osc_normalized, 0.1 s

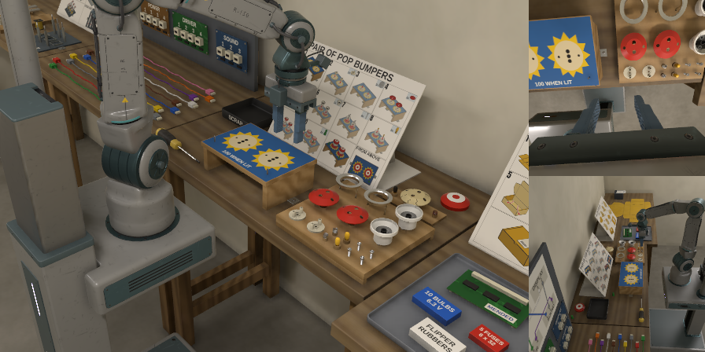R 342 -169 204, -1 1 -100, 1 -100 -1, 52. Base. Camera -474 -1010 821, 56 63 -53, 75 -66 1

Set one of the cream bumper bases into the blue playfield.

[-0.004, -0.040, -0.115, 0.000, 0.000, 0.000, 0.05, 0.000, 0.000, 0.000]
